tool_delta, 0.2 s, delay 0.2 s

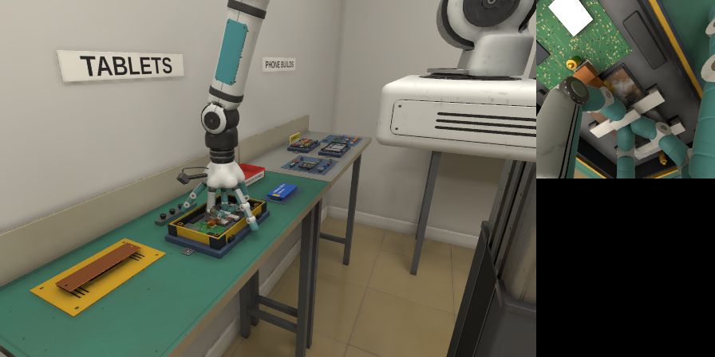R -109 373 730, 0 100 1, 46 -1 89, 11, tips 0 -14 132, 105 -34 136, 8 11 132, -8 11 132, -107 -35 134. Base. Camera 401, 0 35 94, 100 -1 0

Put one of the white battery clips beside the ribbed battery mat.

R499498498492500500489t500503498i500499500m499497498r501497498l501500500 B500500500
